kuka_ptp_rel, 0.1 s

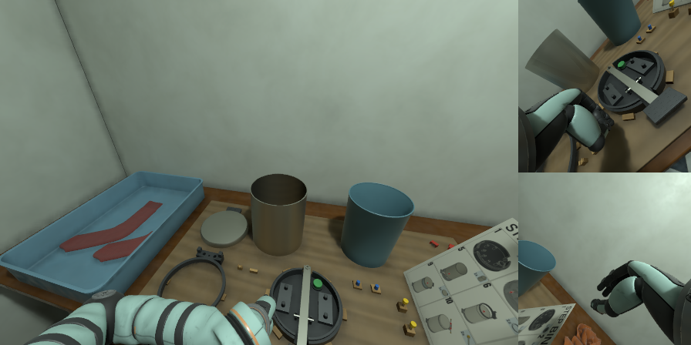R joints 64 115 -38 110 109 -53 39, 486 -418 1259, 40 1 -92, 91 6 40, 15, tips 13 24 104, 18 53 105, 3 52 105. L joints 43 38 -62 135 60 -129 127, 358 79 882, 0 -2 -100, -100 1 0, 0, tips 18 -37 67, 15 -39 104, 5 -36 62. Torso joints 266. Base. Camera 136 23 1419, 84 24 -49, 26 -96 -3

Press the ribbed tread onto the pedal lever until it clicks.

R: PTP_REL {A1 0.67, A2 -3.48, A3 1.07, A4 2.40, A5 -3.00, A6 -4.15, A7 5.71}
R: GRIP(8.6)
R: SET_thumb({thumb_x 0.1, thumb_y 1.6, thumb_z 0.1})
R: SET_index({index_x 0.0, index_y -1.6, index_z 0.0})
R: SET_middle({middle_x 0.0, middle_y -1.2, middle_z 0.0})
L: PTP_REL {A1 0.19, A2 -4.20, A3 -0.96, A4 -1.93, A5 0.69, A6 -3.65, A7 2.52}
